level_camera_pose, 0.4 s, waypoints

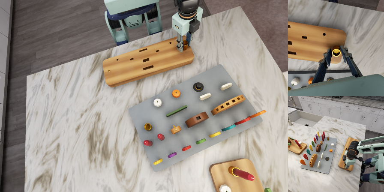R 76 636 450, 0 100 0, 79 0 61, 36. Camera 700, -17 94 31, 98 17 0
R519659363500600500579500561036

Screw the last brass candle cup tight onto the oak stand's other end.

R519657363500600500579500561042
